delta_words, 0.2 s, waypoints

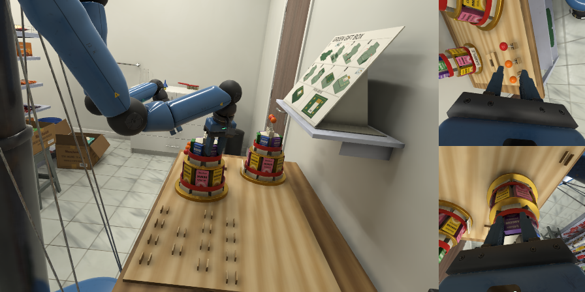R 17 330 894, -13 96 24, -88 0 -47, 35. L -163 371 1219, 52 81 -27, -68 58 45, 36. Base. Camera 523, 4 33 94, 99 -11 0

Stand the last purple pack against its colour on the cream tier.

R right 0 open 15 L right 0 tipaway 0 B500500500
